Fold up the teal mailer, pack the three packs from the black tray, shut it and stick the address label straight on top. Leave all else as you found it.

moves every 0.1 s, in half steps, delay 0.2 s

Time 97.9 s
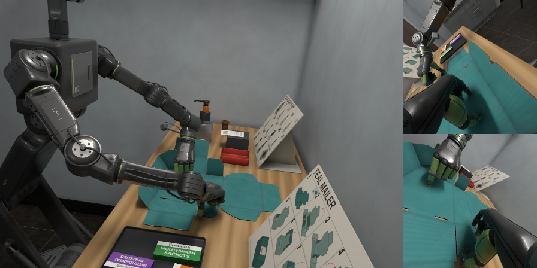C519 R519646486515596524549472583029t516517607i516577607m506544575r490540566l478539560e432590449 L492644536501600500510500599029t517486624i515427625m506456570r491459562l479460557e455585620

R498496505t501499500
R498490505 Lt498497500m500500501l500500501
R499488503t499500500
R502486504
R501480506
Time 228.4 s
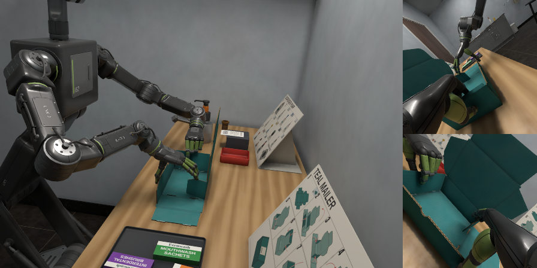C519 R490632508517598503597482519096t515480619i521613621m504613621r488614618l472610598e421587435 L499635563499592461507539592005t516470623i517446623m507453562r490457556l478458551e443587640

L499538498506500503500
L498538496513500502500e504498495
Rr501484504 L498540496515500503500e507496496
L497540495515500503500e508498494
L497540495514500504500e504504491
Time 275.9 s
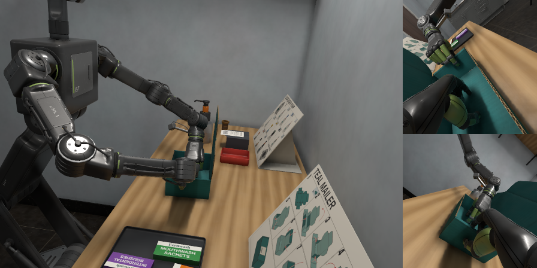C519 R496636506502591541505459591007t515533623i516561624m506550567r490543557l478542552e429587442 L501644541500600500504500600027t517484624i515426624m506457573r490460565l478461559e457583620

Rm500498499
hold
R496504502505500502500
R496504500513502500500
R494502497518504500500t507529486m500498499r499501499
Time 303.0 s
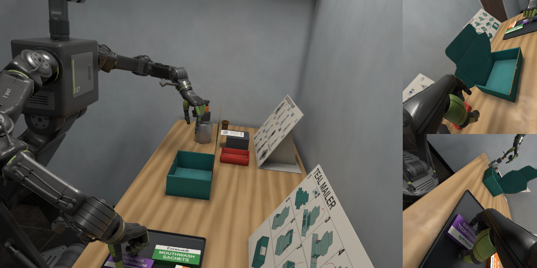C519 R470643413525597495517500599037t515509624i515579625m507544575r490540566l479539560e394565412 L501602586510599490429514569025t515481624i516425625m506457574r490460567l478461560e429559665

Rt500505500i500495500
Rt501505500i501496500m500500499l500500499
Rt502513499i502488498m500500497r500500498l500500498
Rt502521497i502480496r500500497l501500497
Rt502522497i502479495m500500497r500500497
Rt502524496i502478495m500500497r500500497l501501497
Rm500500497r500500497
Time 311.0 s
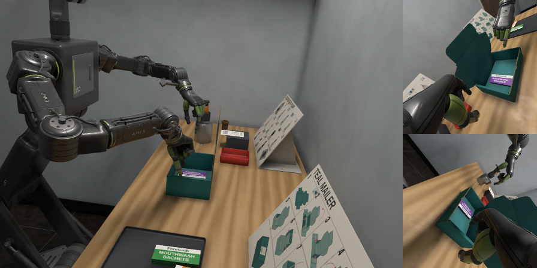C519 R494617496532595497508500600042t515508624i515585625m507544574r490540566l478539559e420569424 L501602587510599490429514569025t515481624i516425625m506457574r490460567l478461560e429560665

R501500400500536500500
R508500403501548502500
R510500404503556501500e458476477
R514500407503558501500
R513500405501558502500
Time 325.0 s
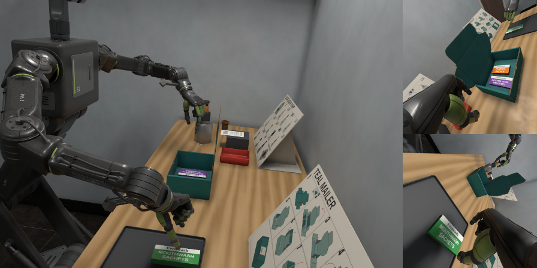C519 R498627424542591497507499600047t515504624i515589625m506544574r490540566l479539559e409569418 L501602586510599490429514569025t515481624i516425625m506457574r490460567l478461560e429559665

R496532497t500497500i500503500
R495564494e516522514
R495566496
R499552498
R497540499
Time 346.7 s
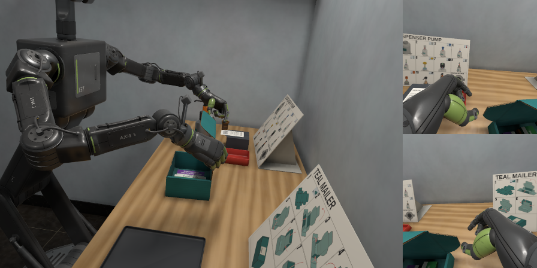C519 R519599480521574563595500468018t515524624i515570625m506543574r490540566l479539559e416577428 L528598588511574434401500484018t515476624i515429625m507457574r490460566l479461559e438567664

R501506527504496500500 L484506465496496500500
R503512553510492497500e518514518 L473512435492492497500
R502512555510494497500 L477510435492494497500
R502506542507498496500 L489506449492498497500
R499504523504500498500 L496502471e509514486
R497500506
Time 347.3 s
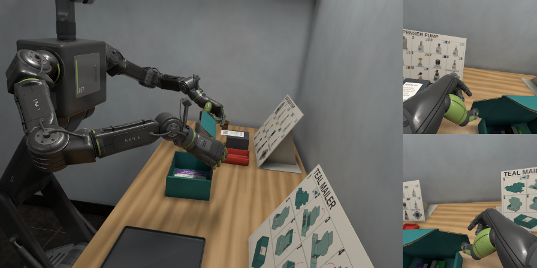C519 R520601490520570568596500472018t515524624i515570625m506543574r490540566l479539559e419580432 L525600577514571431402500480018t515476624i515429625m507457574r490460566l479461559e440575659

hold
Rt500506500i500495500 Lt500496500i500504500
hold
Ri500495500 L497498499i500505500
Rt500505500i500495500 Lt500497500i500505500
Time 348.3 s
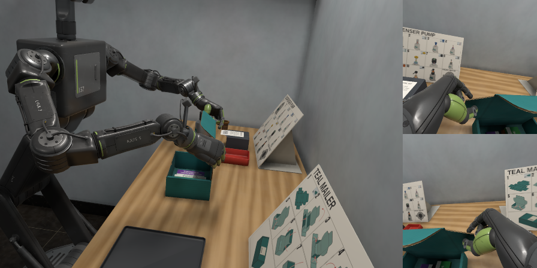C519 R520602492520570569596500472004t515533624i516561626m506543574r490540566l479539559e419580432 L525601574514570430402500480007t515470624i516438625m507457574r490460566l479461559e441575659

Rt500505500i501494500 Lt500497500i500505500
Rt500505500i501494500 Lt499497500i500505500
Rt500505500 Lt500497500i501505500
Rt500505498i500494498 Lt499500500
Rt501513495i502486494m500500497r500501498l500500498 Lt500494498i501508497m500500499r500500499l500500499
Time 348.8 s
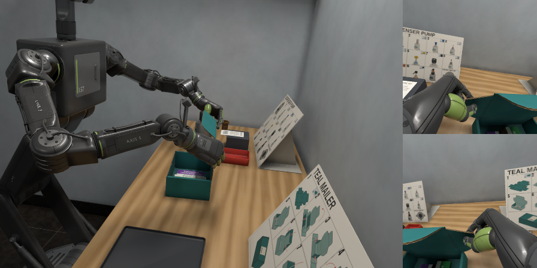C519 R520602492520570569596500472000t515538625i517554626m506543574r490540566l479539559e419580432 L525601574514570430402500480000t515465624i516445626m507457574r490460566l479461559e441575659

Rt502521491i504479490r500500497l501500497 Lt501486496i502514494m500500497r500500497l500500497
Rt503523490i504478489m500500497 Lt503479492i504520490l501500497
R496498500500502500500t503523490m500500497r500500497l501501497 L495498498498496501500t503479492m500500497r500500497
R485500501504514498500m500500497r500500497 L485498497496486500500i504520490m500500497r500500497l501499498
R475500504507526496500m500500497l500500498 L473498496494476497500m500500497l501499498
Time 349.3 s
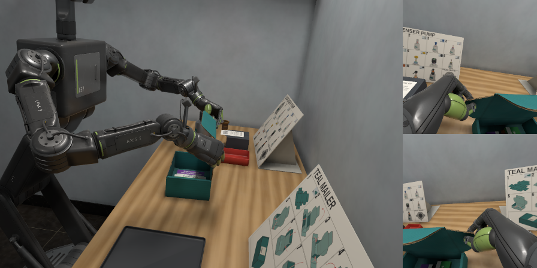C519 R520602492520570569596500472000t515540624i517552625m506544571r491540563l479539557e419580432 L525601574515570430402500480000t515462623i517450625m507456571r490460563l479461557e440576659

R470500507510530497500m500500497r500500497l500500498 L467500493491470496500m500500497r500500497l500500498
R470500511510530497500 L469500489491468496500m500500497r500500497l500500498
R473500514509532495500t504521491i503477489m500500497r499501497l500501498 L472500485491468496500
R476500519508532494500 L475500482491468496500m500500497r500499497l500499498e496554466
R476500524508532494500t506519492m501500497l500501498 L474498477491468496500e502556456
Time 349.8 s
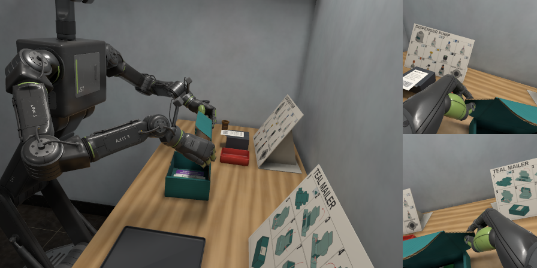C519 R515602493536565566588500452000t514541623i517553626m506544567r491540559l479540554e413587433 L520601574531565431409501459000t513461623i517449625m507456567r490460560l479460554e436582658

R476500528509534495500 L474498473491466496500t506484494m500499498
R477500534510532493500t508516493m500501498r500501499l500501499 L475500470492468493500t508486495m500499498r499499499l500499499
R480500540509530491500e503546557 L477500465492470493500
R482500543509528491500 L479500459492472493500
R483502545509530491500i504474488r500502499 L482502457491470491500r500498499
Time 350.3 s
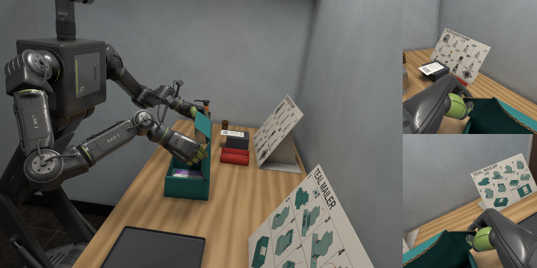C519 R510602496562558553566499425000t513544622i517555626m507544563r490541557l478541551e409602445 L514601571557558442428501430000t512457622i516446626m507455563r490459557l478459551e435600643

R484506547508528489500 L483506455490470489500
R485506549508526489500 L480506454492474489500e498540420
R491506534505514493500 L487504466494486492500
R498504522 L494502480496498497500
R499502516 Lt500484493
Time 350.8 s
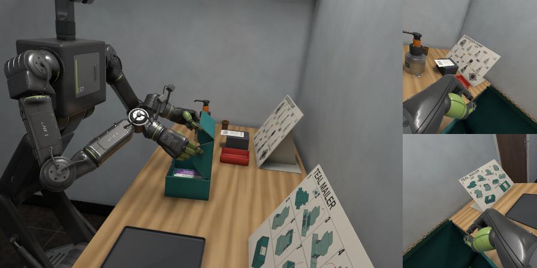C519 R507602505579548537543500410000t517541624i516556626m506545563r490543556l478542551e409612462 L510602562576548456450501413000t517460623i516445626m507455563r490457556l478458551e434612624

R499502514503496501500
hold
Rt501518493 Lt499485494i505526488
R497504515 L493504488
R480514522 L477514487
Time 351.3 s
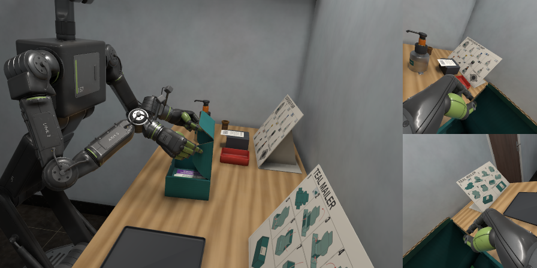C519 R507602505581547536541499409000t517541623i516556626m506545563r490543556l478542551e409612463 L510602561577547457451501413000t518460623i516445626m507455563r490457556l478458551e434612623

R463526529 L459526486
R458538527e463514499 L452538487
R459546521503494501500e460510492 L454546490498508501500t498484494
R465552514505492497500e451510485 L462552493496508497500
R470558511506490495500e447508481 L468556494495508494500
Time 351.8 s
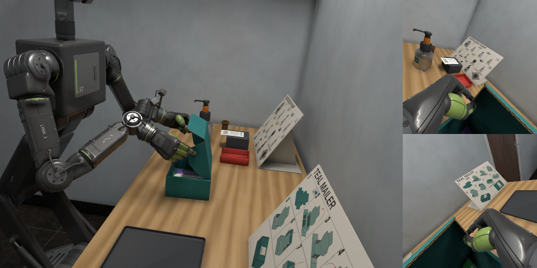C519 R499607508581546536541499409000t517540624i516557627m506545563r490543556l478542551e401615463 L502607561578546457451501413000t516462624i516445626m507455563r490457556l478458551e427614626

R475562509507488492500e448502478 L473560496494512492500
R480562506509486491500e451498476 L478560498491514491500t501481493
R484562504507486492500t500520492i505472487e458496477 L486562499492514493500
R488558504506486495500 L490560498494514497500
R495540503 L494540497497512499500
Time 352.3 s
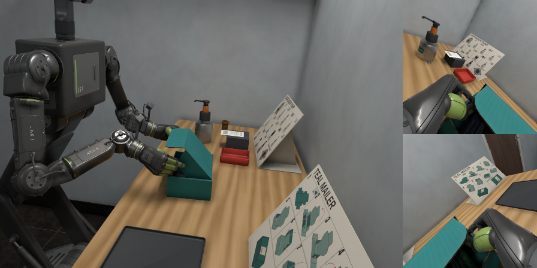C519 R492621508583537542546499411000t517539624i516557627m506545563r490543556l478542551e388616457 L495620562579536451447501415000t514463624i516446626m507455562r490457556l478458551e416613634

R498516505503492501500
R499506507 L499506494
L499504494499504503500
Rt502517494i503478491 Lt502484494i503519492
Rt501506499i501492498 Lt501495499i501507498
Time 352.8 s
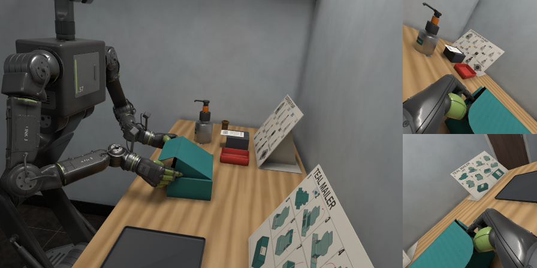C519 R491627508582534546549499413000t515538625i517556627m506545563r490543556l478542551e385616456 L494627562578534447443501418000t514464624i516446626m507455562r490457556l478458551e415612636

Rt500499500i500501500 Lt500501500i499499500
Rt500497500i501503500 Lt499503500i498497500
Rt499496499i500504499 Lt499504499i499495499
Rt499489499i499512498m500499505r500498504l501498502 Lt500510499i498488498m500501505r500502504l501502502
Ri498511497m500499504r500499503l501497503 Lt500507500i498488498m500501504r500501503l500502505
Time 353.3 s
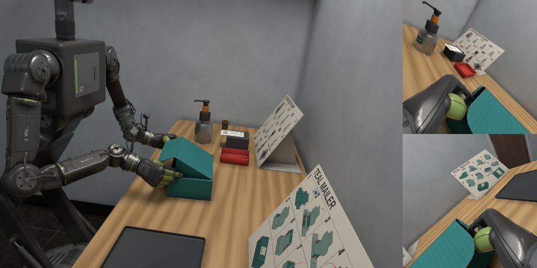C519 R491627508581534547550500414003t516535625i517560627m506545563r490543556l478542551e385615456 L494627562577534446442500418004t514468624i516442626m507455562r490457556l478458551e415612636

Rt500495500m500499508r500498507l500498505 Lt501503500i498488499m500501507r500502507l500501504
R496500497i497507499m500500506r500499504 L496500502i498490500r500501504l500501503e505496506
R477496492m500500506l500500502 L480496508i498492501r500500504l500500502
R460490480i497504501m500500502r500500503l501500502 L463490520m500500502r500500502
R460482458i498501501m500500502e465478455 L461480538i500502501m500500502r500500502l501500502
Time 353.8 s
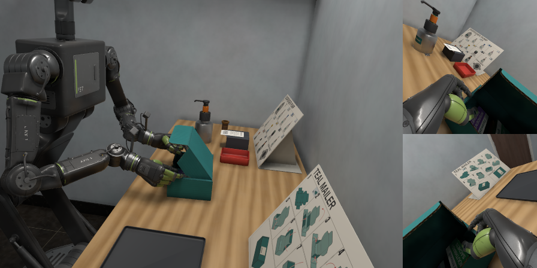C519 R489627508581534548551500414015t515527624i515570623m506543572r490541562l478539556e384615455 L492627562576534445442500419016t515473624i514429624m507457570r490459563l478461556e415611638

R472472438498498501500t500490500i500507501e475464439 L474474554t501510500i501495501r500500502l501500502
R492462438491490505500i501504501r500500502l500500502e497450425 L491478552506506503500t500522501i500483501m499500502r500500502
R511452451481480510500t500492500e522436421 L504480543514512509500t500521500i501483500m499500502r500501501l500500502
R528444472469470514500r500499501e549426422 L516478535523520517500m500500502r500501501
R536440488464462517500 L522476529530526523500
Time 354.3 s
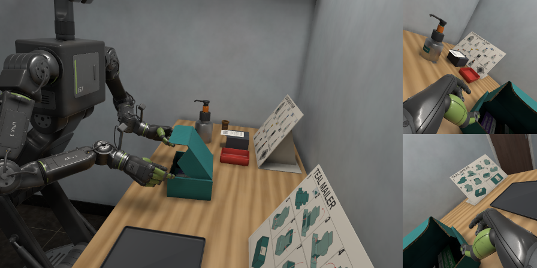C519 R483620496577539550555497417026t515519624i515577625m506543574r490541565l479539559e379608443 L486622573574538444439501421035t515487625i514417626m506457573r490459565l479461559e412604649

R539438493463460520500 L525478521534530525500i500499500
R538438496461460521500 L525478516537532528500
R534438500460460519500 L525480514537534528500
R531438508459460517500 L528480510538536525500
R526440523458460515500 L531482507537536523500
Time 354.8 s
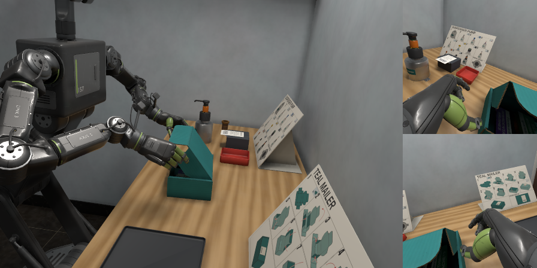C519 R493605493550568553581485444027t515517624i515576625m506543574r490540566l479539559e396586425 L492618580547569445420506440047t515496624i515410625m507457574r490460566l478461560e423584662

R518444538456462512500 L533486503535538520500
R507450557457466504500 L536490499535540515500
R501452574457466500500e589460539 L538490498533540512500
R497456588459468495500e591462552 L539490493529540507500
R492458597459470487500e588470564 L541492487526542502500
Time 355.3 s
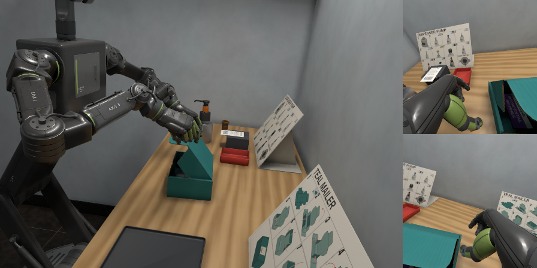C519 R498590504525592531597478487027t515517624i515576625m506543574r490540566l479539559e422568428 L502615581513592464403504477047t515496624i515410625m507457574r490460566l478461560e437572662

R487470600469478471500e570490565 L544496486526546498500
R483478601479484457500 L550496483526548498500
R481482601488486447500 L550496478525550496500
R480486594494488449500 L549498477522552495500
R485492558498494467500 L546500471520552496500
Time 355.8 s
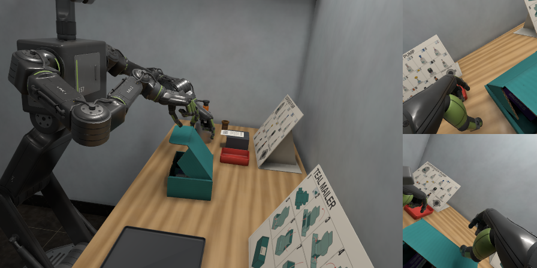C519 R496583531548587513586450514027t515517624i515576625m506543574r490540566l479539559e440567447 L515614578501599485403504522047t515496624i515410625m507457574r490460566l478461560e448572655

R492496520500498487500 L544502468518552495500
L539506459513554495500
L535508455509554495500
L530510450505554497500
L527512448501554497500
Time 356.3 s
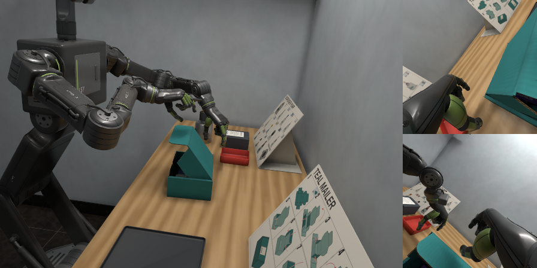C519 R495581539560579513577438517027t515517624i515576625m506543574r490540566l479539559e443571453 L527616569499600499426500567047t515496624i515410625m507457574r490460566l478461560e460573643

L524514442499556498500
L521518441501556497500
L512524442501554497500
L501532441501554497500
L488542439499556498500
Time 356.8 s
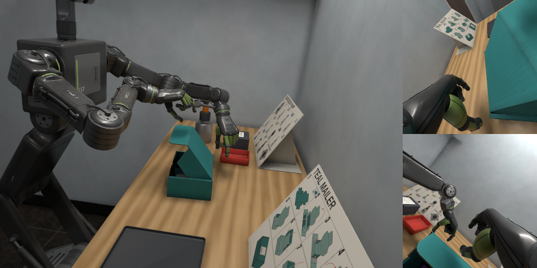C519 R495581539560579513577438517027t515517624i515576625m506543574r490540566l479539559e443571453 L533622554499600500469500595047t515496624i515410625m507457574r490460566l478461560e470575624

L481544442499552498500
L486528465501532497500
L493508488
hold
L496496502500500500500
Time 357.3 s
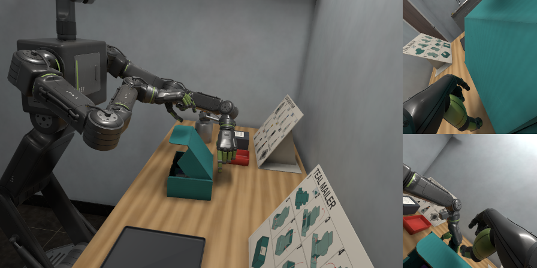C519 R495581539560579513577438517027t515517624i515576625m506543574r490540566l479539559e443571453 L531630542500600500504500600047t515496624i515410625m507457574r490460566l478461560e473577608

hold
hold
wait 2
L498496501
R497498499
hold
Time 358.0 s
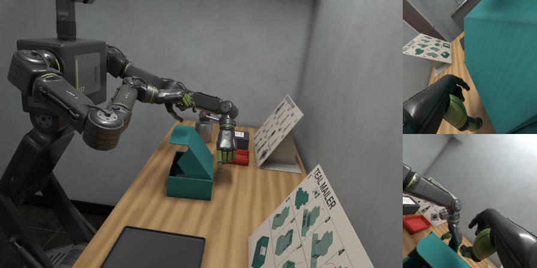C519 R495581539560579513577438517027t515517624i515576625m506543574r490540566l479539559e443571453 L531630542500600500504500600047t515496624i515410625m507457574r490460566l478461560e473577608

hold
R496526497501498497500e489512492 L488502502
R494554497502498495500e479530491 L477508503
R494560497502500495500e477536492 L472510503500498500500
R495554498502500495500e479532495 L473508501
R497548499502500495500 L484504499
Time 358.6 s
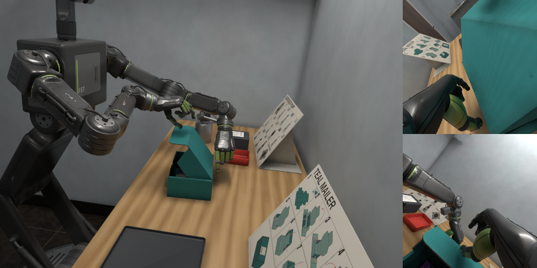C519 R495589538562577514575437518027t515517624i515576625m506543574r490540566l479539559e440574451 L528632543500600500504500600047t515496624i515410625m507457574r490460566l478461560e472578611

R502546499 L493500499
R508540498500500500500
R515534499499500507500
R518526500495500521500
R521518500492500531500e527468513
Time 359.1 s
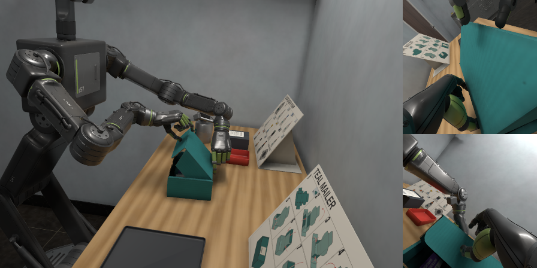C519 R495601538563576515574435517027t515518624i515576625m506543574r490540566l479539559e436582451 L526632543500600500503500600047t514496624i514410625m507457574r490460566l478461560e471579613

R522514502490500537500e533460515 Lt501500501
R521514500490500537500e529462516 Lt502499501
R518516500492500531500e523472517 Li502501501
R513520500493500526500e517480516 Lt502499500
R502526499497500508500t499504500 Lt501501500i501502501
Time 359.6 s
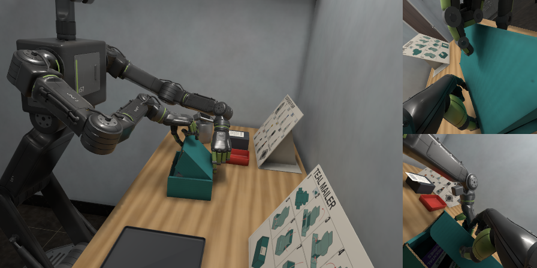C519 R499607539535593508591464521030t516514624i515576625m506543574r490540566l479539559e443574455 L526632543500600500503500600047t514496625i514410625m507457574r490460566l478461560e471579613

R489532497502500487500 Lt501496500i501508500m500500499r500500499l500500499
R478536496507500474500t499506500 L495500498t501489500i501514500m500500497r500500497l501500497
R476534497509500466500t498506500 Lt501483500i501518499
R476532497509502461500t498506499 Lt501488500i501510500m500500497r500500497
R475528495508502464500t498507499e459550490 Lt501497500i501500500m500500497r500500497l501500498
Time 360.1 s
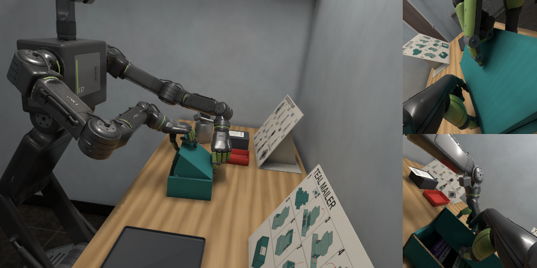C519 R497616539544589510587454520030t516515625i515576625m506544574r490540566l479539559e438582453 L526632543500600500503500600033t515487625i515422626m507457572r490460564l479461558e471579613

R478520496507500478500 Lt500505500i500493501m500500497l500500498
R481512499502498495500t499507499 Lt500508500i500492500m500500497r500500497l500500498
R487504500497500508500 Lt500505500i500496500m500500505r500500502l500500502
R488498499497500515500t499508499 Lt500509499i500491499r500500503
R491496500496500518500
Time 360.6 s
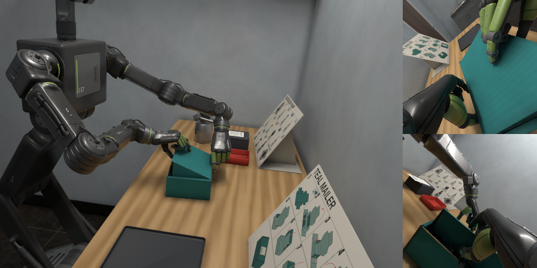C519 R492621538555582513580443519029t515516624i515576625m506544575r490540566l479539559e432589452 L525633543500600500503500600036t515488625i515418626m507457569r490460561l479461555e471580613

R493496499495500521500 Lt500506500r500500502l500500502
R491500500493500526500 Lr500500502l500500502
R489506501492500531500i500497500
R488518502491500534500t500504500i501494500e524476512
R485528501491500534500t501504500i501489499m500500498r500501498l500500499e521480514 Lr500500501
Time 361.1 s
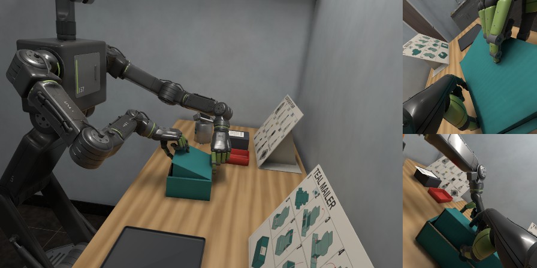C519 R490621538538592509590461521028t514519624i515581626m506543574r490540566l479539559e435585453 L525633543500600500503500600047t515496625i515411625m507457574r490460565l479461559e471579613

R488530499492500524500t501504500i501490499m500500497r500500497l501500498
R491528500496498514500t500495501i500497500m500500501r500500501l500500501
R496516500499498507500m500500502r500500502l500500501
R497506499t500493500
Rt501497500
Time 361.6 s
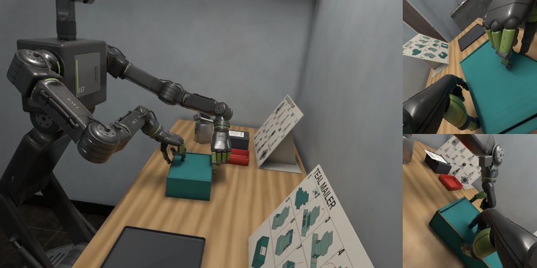C519 R487628538518598504596482523023t515521624i514576625m506543573r490540565l479539559e439582456 L525632543500600500503500600047t515496625i515410625m507457574r490460566l479461559e471579613

Ri501500500
R499498498t500495500i501506500 L502496499t500503500i500497501
R498466496500502500500t500493500i501510500 L516480501500498500500
R499430498500502496500t500508500i500495501e516468496 L528460506500496500500i500498500e517472489
R497414511501502486500t500513500i500488500e521470505 L521436518500486500500e511466517
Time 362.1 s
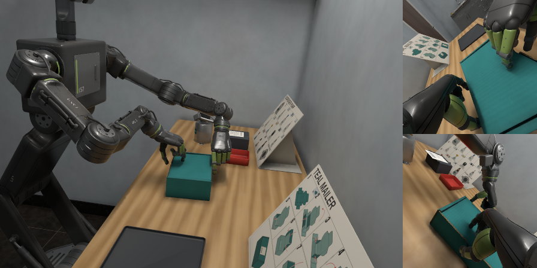C519 R487625538517598504596483522034t515513625i515581625m506543574r490540566l478539559e439581455 L527631543500600500502500600051t515498625i515408626m507457574r490460566l479461559e472578612

R493416526506504477500i500489500e519484519 L508420532500474500500t500496500i500504500e501470549
R491418539508506469500t500505499i500492499e519494533 L491410539500468500500t500490500i500512500
R490428541507506467500t500504500i500494500e519496540 L476414540500472500500t500490500i500512500
R492456527504504478500t500502499i500496499 L450430533500482500500t500490500i500511500
R497484508t501508498i501492498m500500498r500500498l501501498 L432454525500492500500t500491500i500505500
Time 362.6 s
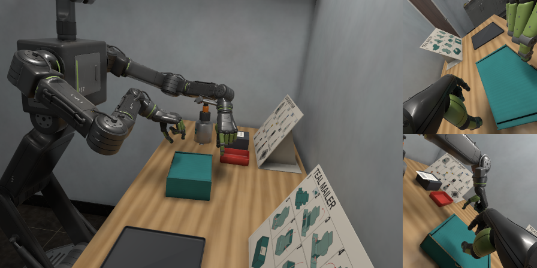C519 R486603545538592507590461517015t515526624i515568625m506543574r490540566l478539559e445577461 L528611551500600500481500598038t515491625i515418626m507457574r490460566l479461559e471570626

Rt500502499i500497499m499500500r500500499l501500500 L452478512t500498500i500505500
Rt501506499i501492499m500500498r500500498l500500499 L480490501501500502500t500498500
Rt501510497i502489497m500500497r500500497l500500497 Lt500501500i500501500
Rt499496501i499504501m500500501r500500501l500500501 Lt500495499i500506499r500499499
Rt499494502i498507502 Lt500497500i499500500r499500500
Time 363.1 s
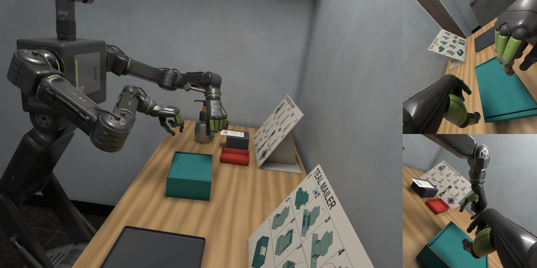C519 R486602547542591507589458516004t516532623i516560624m506543573r490540565l479539558e445577463 L519604555500600500477500597029t515485625i515425626m507457574r490460566l479461559e467568635

Rl500500502 L497498499i500499500
Rl500500501 B500502500
Ri500501500 Li500499500 B501508501
B502518503
B503527504
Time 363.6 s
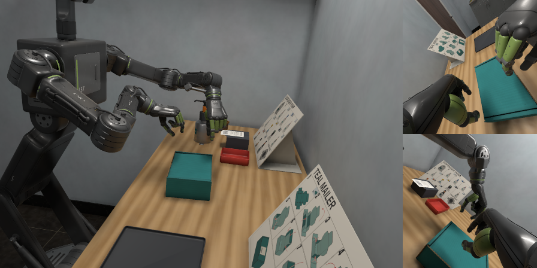C519 R487601547542591508589458516010t515528624i515565625m506543574r490540566l479539560e446577464 L519604556500600500477500597026t515482625i515425625m507457574r490460566l479461559e468568636

B504536505
B505543507
B506549508
B507553508
B507556508
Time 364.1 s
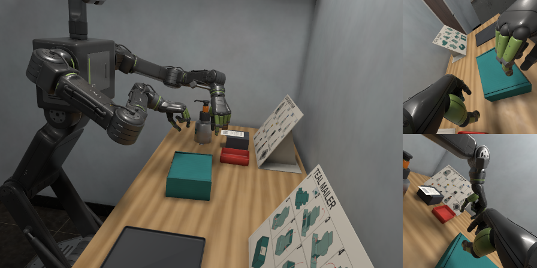C519 R493602570541591509589458518011t515528624i515565625m506543574r490540566l479539560e454577485 L526605579500600500475500597026t515482625i515425625m507457574r490460566l479461559e472568657

B506558509
B506558509
B507557509
B506554509
B506550508
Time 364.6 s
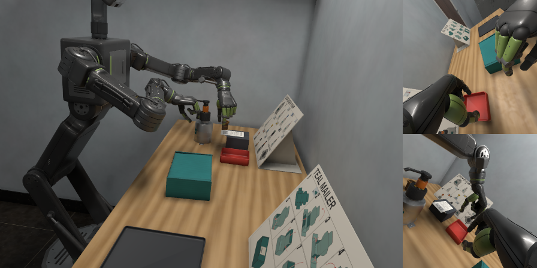C519 R502602604541591510588458521011t515528624i515565625m506543574r490540566l479539560e466577517 L535604614500600500472500596026t515482625i515425625m507457574r490460566l479461559e479568690

B505544506
B504537505
B503529505
B503521504
B502512502
